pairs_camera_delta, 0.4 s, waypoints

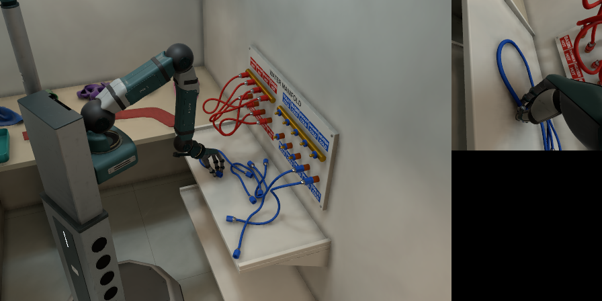R -39 88 1984, 34 85 40, 59 -52 62, 14, tips 14 31 126, 22 60 128, 3 61 128. Base. Camera 2046, 0 -81 -59

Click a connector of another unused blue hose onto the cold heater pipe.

position x=+5 y=-40 z=-42 rotation rx=-0.1 ry=+0.0 rz=+0.1 grip=-14 thumb thumb_x=+2 thumb_y=+30 thumb_z=-11 index index_x=-1 index_y=-12 index_z=-4 middle middle_x=+1 middle_y=-12 middle_z=-5 | base forward=+0 left=+0 turn_left=+0.0
